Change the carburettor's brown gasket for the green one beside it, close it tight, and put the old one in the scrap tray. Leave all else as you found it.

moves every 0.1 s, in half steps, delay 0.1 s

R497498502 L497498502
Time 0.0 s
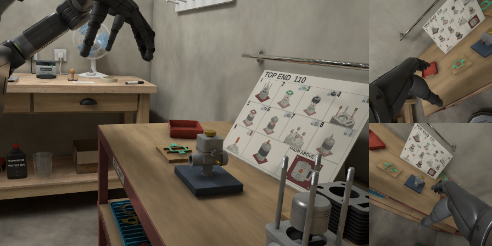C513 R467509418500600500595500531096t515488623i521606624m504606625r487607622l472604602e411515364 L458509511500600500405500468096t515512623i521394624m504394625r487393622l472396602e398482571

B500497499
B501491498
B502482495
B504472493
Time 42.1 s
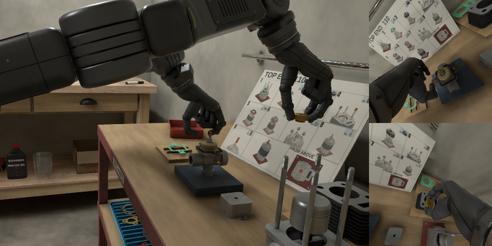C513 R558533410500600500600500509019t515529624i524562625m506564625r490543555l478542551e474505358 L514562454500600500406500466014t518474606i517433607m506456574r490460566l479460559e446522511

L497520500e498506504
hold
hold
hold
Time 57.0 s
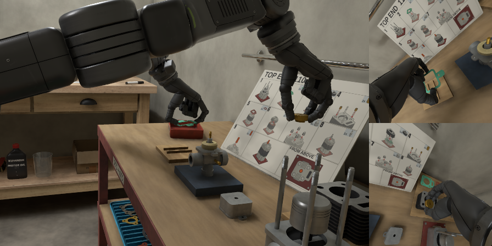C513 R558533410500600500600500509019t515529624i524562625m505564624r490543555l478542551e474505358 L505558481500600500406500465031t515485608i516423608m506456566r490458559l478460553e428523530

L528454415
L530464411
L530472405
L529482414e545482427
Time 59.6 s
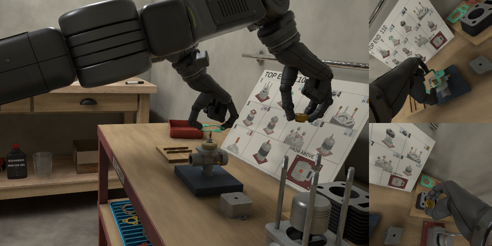C513 R558533410500600500600500509019t514529624i524562625m506564625r490543555l478542551e474505358 L518554445492600501407493464031t515485608i516423608m506456566r490458559l478460553e451516498

L498544501
L497532500
L497520500
L496520498
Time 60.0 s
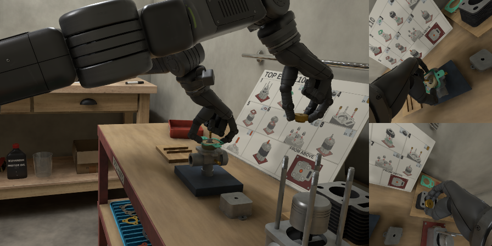C513 R558533410500600500600500509019t514529624i524562625m506564625r490543555l478542551e474505358 L519562446487599503408489463031t515485608i516423608m506456565r490458559l478460553e452520497

L498514497
Lt500500502i499499502m500500502r500500502l501500502
L498502497t500502504i499495506r500501505l500500502
L498496497t500506506i499492508m500502505r500500504l501501505
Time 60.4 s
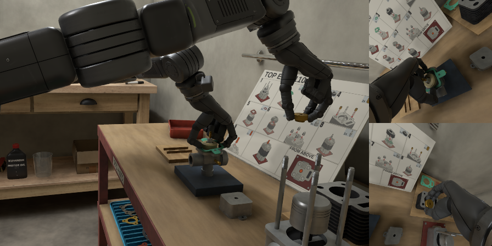C513 R557533410500600500600500509019t514529624i524562625m506564625r490543555l478542551e474505358 L518565446487599502408489463030t515484609i516424608m506455566r490458559l478460554e452522498

L498494497t499506505m500502506r500499503
Lt500505503i500495503m500501506r500500502l501501503
Lm500501506
Lt500500501i499496502m500500505r500501501l500500501
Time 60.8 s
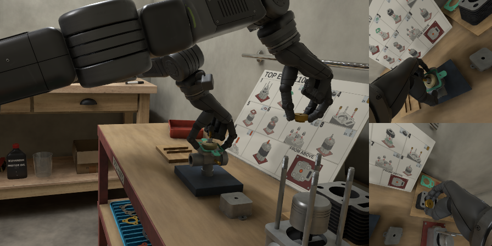C513 R557533410500600500600500509019t514529624i524562625m506564625r490543555l478542551e474505358 L519564446487599502408489463038t515490615i515418616m506457571r490458564l479461558e452521497

Lm500500505r500501501
L498498497i499496501m500500504e500494497
Rt504516495i498493498m500493497 L498482497i499495501m500500504r500501501e501484494
L498458497
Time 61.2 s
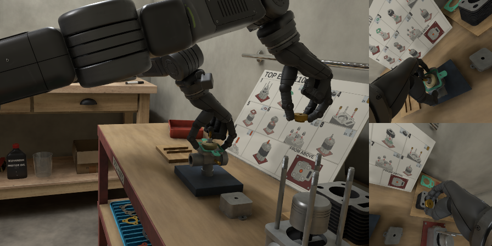C513 R557533410500600500600500509019t514529624i524562625m506564625r490543555l478542551e474505358 L519563445487599502408489463040t515490616i515416617m506456575r490459565l479461559e452521498

L498432494i500500499
L500424487i500503499m500500497
Rt501515496 L511444459
L523474429
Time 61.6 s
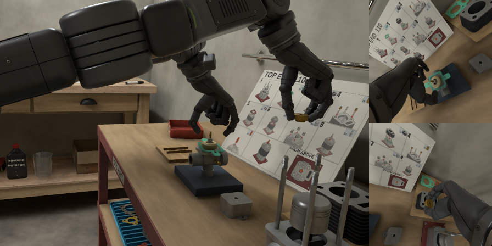C513 R557533410500600500600500509019t516529624i523563625m506564624r490543555l478542551e474505358 L519552444487599502408489463040t515490616i515414617m506456577r490460566l479461559e452515495

L527502411500500497500m500500499e520498411
L529522410499500493500e517506414
L523540416497500490500e512520430
L519552427497502487500
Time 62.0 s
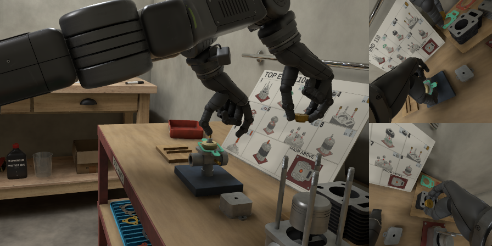C513 R558533410500600500600500509019t516529624i523563625m506564624r490543555l478542551e474505358 L525551427489599502407490463040t515490616i514416617m506456575r490460566l479461559e456513477

L517552441497502487500
L514546453497502490500
L507542467498500491500
Rt500515496m500494498 L503540478498500494500
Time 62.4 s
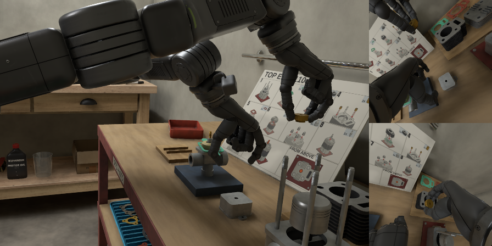C513 R558533410500600500600500509019t516529624i523563625m506564624r490543555l478542551e474505358 L530563412497600501406498465040t515490616i514416617m506456575r490460566l479461559e458521465

L501534489499500496500
L500526497
L499514498
L497506500
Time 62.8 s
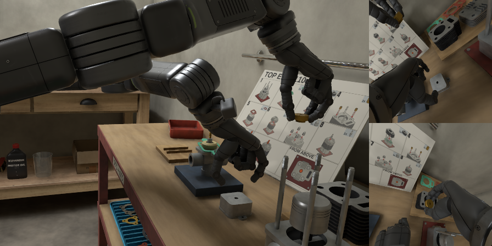C513 R558533410500600500600500509019t515529624i523562625m506564625r490543555l478542551e474505358 L531570410500600501407500464040t515490616i514416617m506456575r490460566l479461559e459524464

hold
hold
L497498502
hold
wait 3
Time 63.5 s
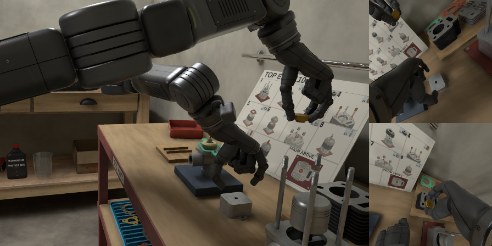C513 R558533410500600500600500509019t515529624i523562625m506564625r490543555l478542551e474505358 L531571409500600500407500464040t515490616i514416617m506456575r490460566l479461559e459525464

L498498504
hold
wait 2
L491482517t501495492i501505492
L485466537t502490491i502511491e496480544
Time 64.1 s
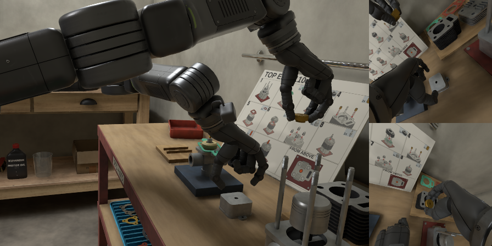C513 R558533410500600500600500509019t515529624i523562625m506564625r490543555l478542551e474505358 L531571410500600500407500464040t515490616i514416617m506456575r490460566l479461559e459525464

L479448557t502489492i502511493e495468559
L474438568t501491497i501510498e490468571
L472432572t501496499e483468576
L472432575498502501500t500499500e482468572
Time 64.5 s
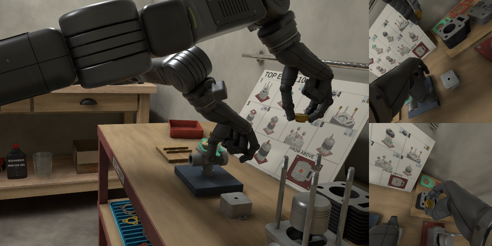C513 R558533410500600500600500509019t515529624i523562625m506564625r490543555l478542551e474505358 L527562420500600500407500464022t517479607i517429608m506456575r490460566l479461559e457519477

L470434576i500502500
L471438580500500500500t500499500
L470452582t500500499i500502499
L469470580t500497499i500504498m500500498r500499498l500500499
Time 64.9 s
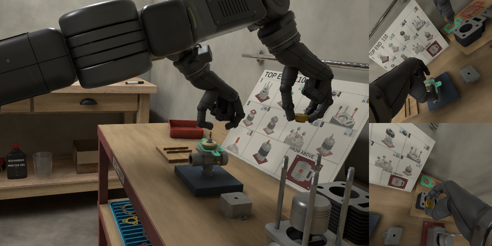C513 R558533410500600500600500509019t515529624i523562625m506564625r490543555l478542551e474505358 L521548436500600500406500465018t517477607i517432608m506456575r490460566l479461559e452513493

L474498568t500499500i500501500m500500499r500499500l501500500
L480520553t500497500i500502500m500500499r500500499l500500499e476514551
L485534537i500498501m500500501r500500501l500500501e484516535
L490534526
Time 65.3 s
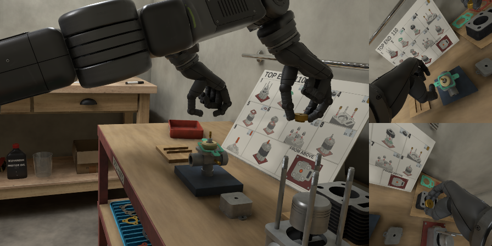C513 R557533410500600500600500509019t515529624i523562625m506564625r490543555l478542551e474505358 L516547451500600500406500465015t517475606i517434608m506456573r490459565l479461559e447513506

L491530515r500500501
L493524508
L497514502
L500506500
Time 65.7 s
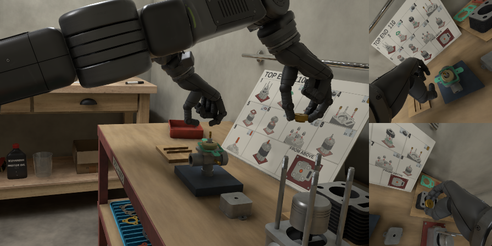C513 R558533410500600500600500509019t515529624i523562625m506564625r490543555l478542551e474505358 L514554455500600500406500465014t517473606i518432608m506456574r490460566l478461560e445517511

L499502498
hold
hold
hold
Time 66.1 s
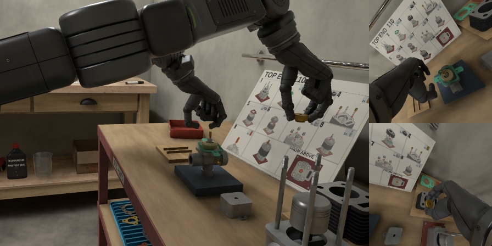C513 R557533410500600500600500509019t515529624i523562625m506564625r490543555l478542551e474505358 L515555455500600500406500465014t517473606i517432608m506456574r490460566l478461560e445518511

hold
hold
L499498498
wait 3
L500504497500506500500
L505512496500510500500
L506520498500510500500
L506524498500510500500
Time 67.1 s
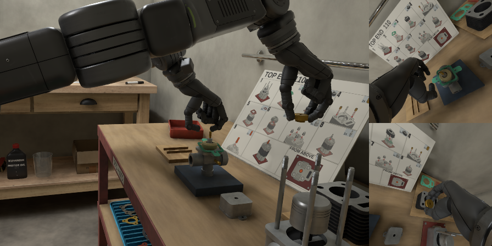C513 R557533410500600500600500509019t515529624i523562625m506564625r490543555l478542551e474505358 L516558455500600500405500470014t517473606i517432608m506456574r490460566l478461560e445519511

L502526499
L499522498
L497512500
hold
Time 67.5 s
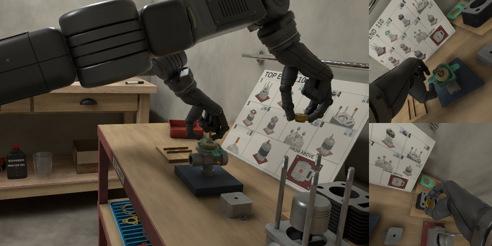C513 R558533410500600500600500509019t515529624i523562625m506564625r490543555l478542551e474505358 L516563454500600500404500473014t517473606i517432608m506456574r490460566l478461560e445522512

hold
Lt501498501i500503500
Lt501496501i500505500
Lt501496500i501505500
Lt500497500i500505500
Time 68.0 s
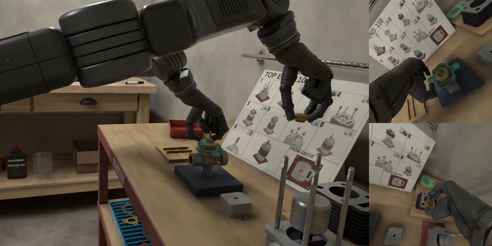C513 R557533410500600500600500509019t515529624i523562625m506564625r490543555l478542551e474505358 L516563454500600500404500473011t517471607i517435608m506456574r490460566l478461560e445522512

Li501505500
Lt500498500i501505500
Lt500498500i501506500
Lt500497500i500506500
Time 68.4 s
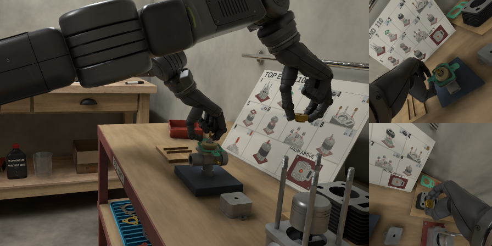C513 R558533410500600500600500509019t515529624i523562625m506564625r490543555l478542551e474505358 L516563454500600500404500473005t517468607i519441608m506456574r490460566l478461560e445522512

Lt500499499i500502498l501500499
Lt501497497i501504496m500500498r500500497l501500498
Lt501496497m500500497l501500497
Lm500500497r500500497
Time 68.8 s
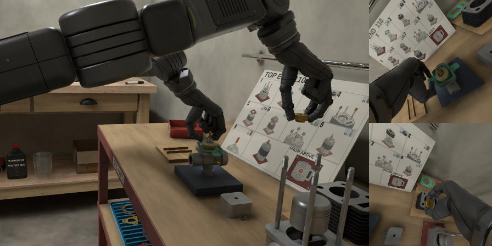C513 R557533410500600500600500509019t515529624i523562625m506564625r490543555l478542551e474505358 L516563454500600500404500473004t517468607i519442609m506456574r490460565l479461559e445522512

Lm500500497r500500497l501500497
Lm500500497r500500497
Lm500500497r500500497l500500498
Lm500500497r500500497l500500498
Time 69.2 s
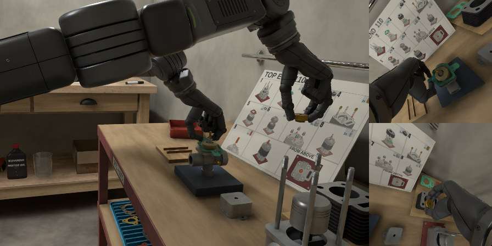C513 R557533410500600500600500509019t515529624i523562625m506564625r490543555l478542551e474505358 L516563454500600500404500473004t518467606i519441608m506456569r490460561l479461555e445522512

L499492498
L499486498m500500497r500499497l500499498
L497482500499500498500
L494486499498498497500m500500497l500499498
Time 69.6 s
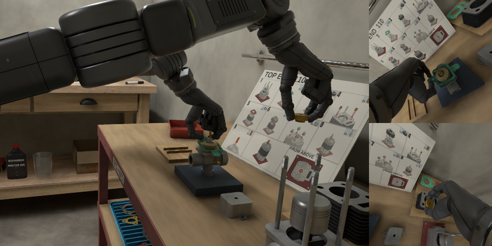C513 R557533410500600500600500509019t515529624i523562625m506564625r490543555l478542551e474505358 L516562454500600500404500473004t518467606i519441608m506456566r490460558l479460553e445522512

L494494499493496491500
L493500498490494487500i501506497m500499498r500499499l500499499e491506515
L493502501491494489500
L494500499493494491500
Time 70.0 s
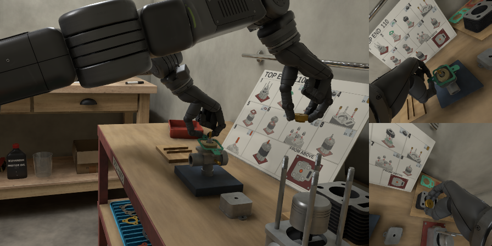C513 R557533410500600500600500509019t515529624i523562625m506564625r490543555l478542551e474505358 L516561454505600495405504470004t518467606i519441609m506456563r490459557l478459551e443522514

L496500498495496494500r499498499
hold
hold
hold
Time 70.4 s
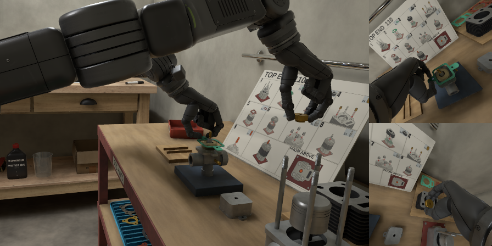C513 R558533410500600500600500509019t515529624i523562625m506564625r490543555l478542551e474505358 L515561454510599492406507468004t518467606i519441609m506455562r490457556l478458551e442523516

hold
L497498500
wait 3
L497502502
L495506504500502500500
L497508502500504500500
L497508500t499498498
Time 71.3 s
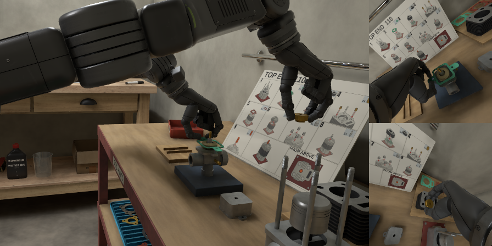C513 R557533410500600500600500509019t515529624i523562625m506564625r490543555l478542551e474505358 L515562454510599492406507468004t518467606i519441609m506455562r490457556l478458551e442524516

L497510500
L497510500t499498499i500504498
L499506498t500499500i500502499
Lt500501500i500499500
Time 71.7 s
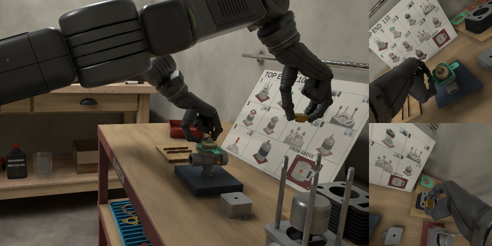C513 R558533410500600500600500509019t515529624i523562625m506564625r490543555l478542551e474505358 L515565455510599492405507469004t518467606i519441609m506455562r490457556l478458551e442525517

Lt500502500
Lt500503500i500497500
Lt500506500i499493500m500501504r500501502l500501501
Lt499508500i499490499m500502507r500502506l501502505
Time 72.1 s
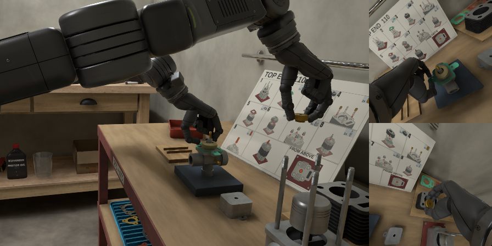C513 R557533410500600500600500509019t515529624i523562625m506564625r490543555l478542551e474505358 L515565455510599492405507469008t518470607i519439609m506455563r490457556l478458551e442525517

Lt499505500m500502507r500501504l500501504
Ri499493498m500493497 Lm500500506r500503504l500501503
L497498500i499499500m500499505r500502504l500500502
hold
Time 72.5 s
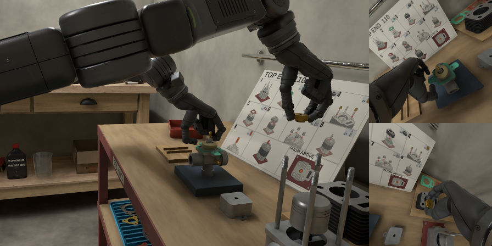C513 R557533410500600500600500509019t515529624i523562625m506564625r490543555l478542551e474505358 L515565454510599492405507469018t517476607i518430608m506457570r490459561l478460555e442525517

Ll501500502
Lm500500501r500500502
Ll501500502
Lr500499501
L497494500r500499501
L497472500l500501501
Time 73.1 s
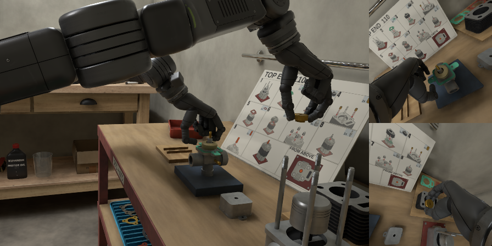C513 R557533410500600500600500509019t515529624i523562625m506564624r490543555l478542551e474505358 L515565455510599492405507469018t517476607i517430608m506456574r490460565l479460559e442525517

L499446498
L501428489e506462485
L506424475t500503500i500497500e514456472
L517448444t498508501i499492500
